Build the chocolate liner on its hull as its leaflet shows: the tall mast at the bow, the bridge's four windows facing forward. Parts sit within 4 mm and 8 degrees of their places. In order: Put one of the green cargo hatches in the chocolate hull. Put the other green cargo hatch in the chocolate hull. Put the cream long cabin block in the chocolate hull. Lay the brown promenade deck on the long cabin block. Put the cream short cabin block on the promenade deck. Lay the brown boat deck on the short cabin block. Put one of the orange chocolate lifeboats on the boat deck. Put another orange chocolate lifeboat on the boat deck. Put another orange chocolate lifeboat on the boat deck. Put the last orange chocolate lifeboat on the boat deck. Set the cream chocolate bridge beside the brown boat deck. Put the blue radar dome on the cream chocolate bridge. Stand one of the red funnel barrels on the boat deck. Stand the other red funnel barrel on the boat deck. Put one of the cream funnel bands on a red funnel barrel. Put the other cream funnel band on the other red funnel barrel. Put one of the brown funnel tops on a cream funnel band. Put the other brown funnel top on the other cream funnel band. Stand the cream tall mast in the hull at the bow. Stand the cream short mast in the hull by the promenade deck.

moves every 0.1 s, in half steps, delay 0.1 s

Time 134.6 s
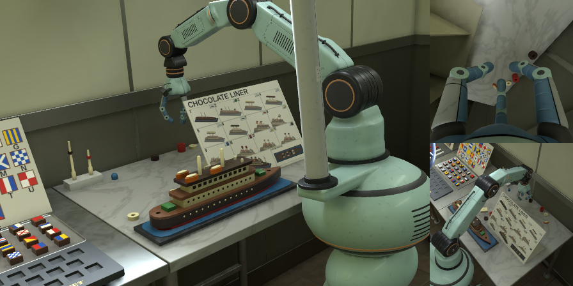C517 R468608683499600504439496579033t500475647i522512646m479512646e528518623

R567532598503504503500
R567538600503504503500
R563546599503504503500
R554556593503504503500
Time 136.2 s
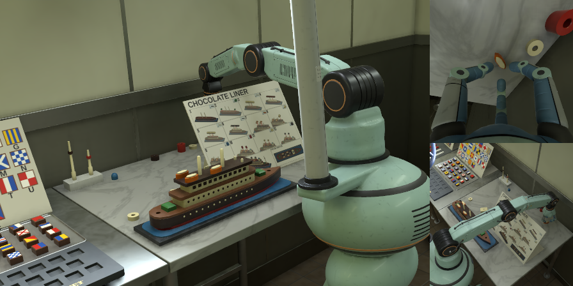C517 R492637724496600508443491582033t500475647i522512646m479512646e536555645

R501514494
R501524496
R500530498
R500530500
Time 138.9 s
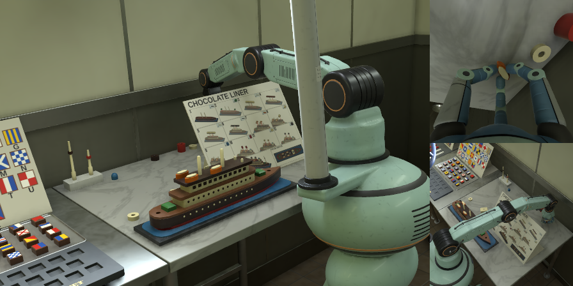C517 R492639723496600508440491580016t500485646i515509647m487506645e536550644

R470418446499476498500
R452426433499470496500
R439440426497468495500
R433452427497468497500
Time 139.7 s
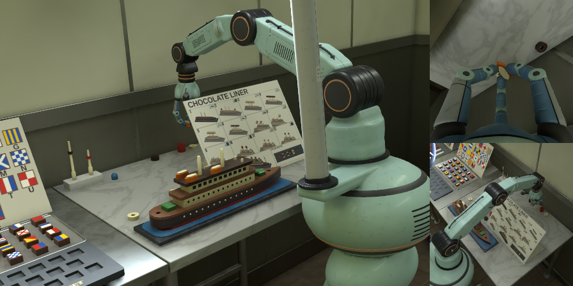C517 R467614694497600505410495544016t500485645i516509646m488507645e525528627

R427476425495458497500
R430480424496458499500
R435482419496458499500i485491492m510499496
R445482413494458499500
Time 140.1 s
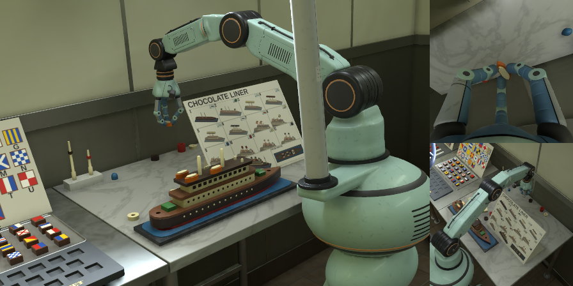C517 R453609679498600501401498517016t500485645i516509646m488507645e519529622

R454482407494458501500
R467484404496458501500
R485486398496458501500
R506488397494458501500
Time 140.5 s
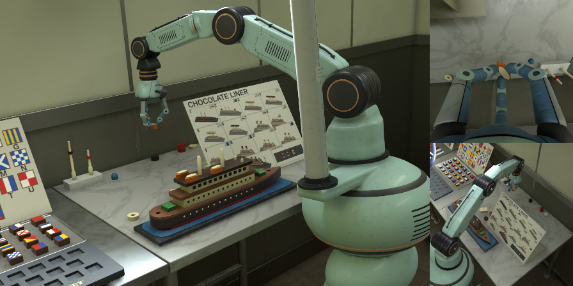C517 R442605656499600497402498480016t500485645i516509646m488508645e515521610

R524490397494458501500
R541494403494458501500
R553494408494458501500
R560496409494460501500t501506497m510500496
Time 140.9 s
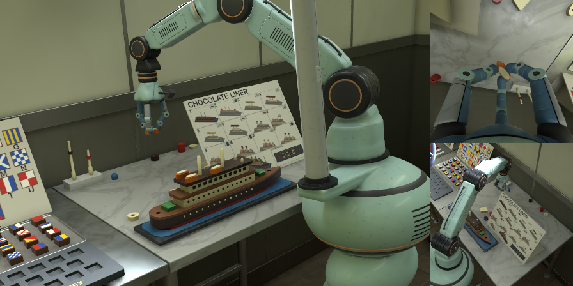C517 R449603634499600493413496450016t500485645i516509646m488508645e522504599

R565498415495462503500
R571500416495462503500
R575502417496462501500
R573504419496464501500
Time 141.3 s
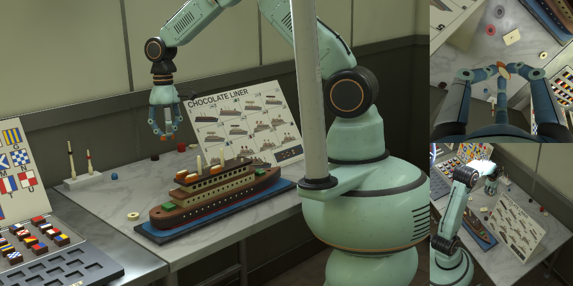C517 R462603616499600490430493429016t500485645i517508646m488508645e530494593

R574506415496466501500t501506497i484492491m509499496
R571510416496470501500
R565512417496474501500
R550516426498480501500
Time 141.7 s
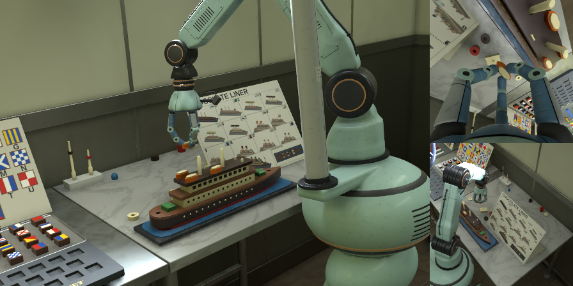C517 R478604598501599488450490414016t500485645i516509646m488508645e540485585

R533520438498484501500
R519522455498488500500
R508520475498494500500
R503514488
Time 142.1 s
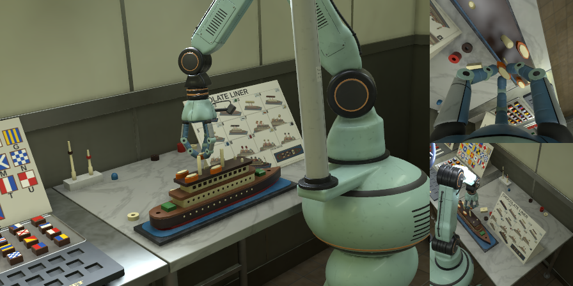C517 R486609584501599487462488408016t500485645i516509646m488508645e544482580

R500506498
hold
R500500500
hold
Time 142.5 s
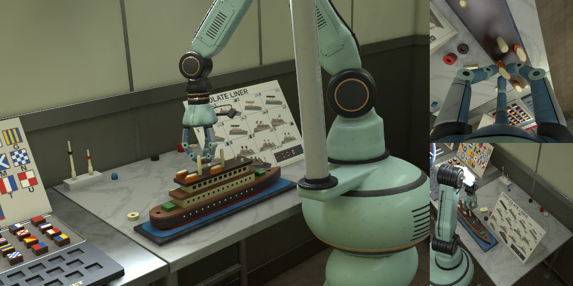C517 R486611582501599486463488408016t500485645i516509646m488508645e543483580

hold
R502500500504502501500t501505498i483492491m509500497
R504500501506504499500
R506502501509506498500
R506504501509506498500
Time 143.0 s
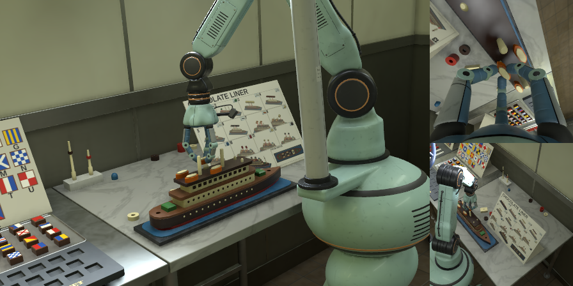C517 R487611583501600490460492409017t500485645i516509646m487509646e543483579

R504506501509506498500
R502506500
R502506500
R502508500
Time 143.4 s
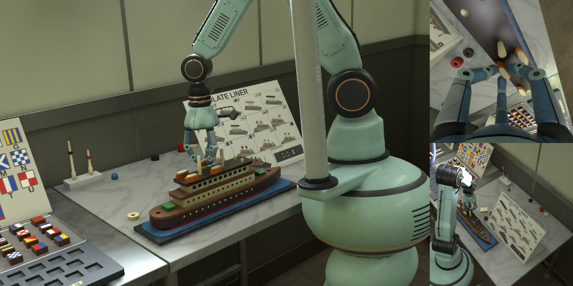C517 R488612583502600494458496409017t500485645i516509646m487509646e543483578

R500508500
R500506500
R500508500
R500510500
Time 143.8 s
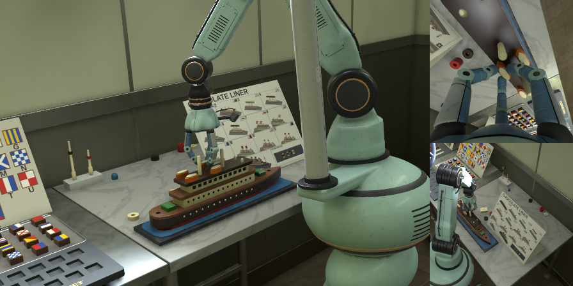C517 R488613583502600494458496409017t500485645i516510646m487509646e542483579

R500508500
R500504500
R500502500
hold
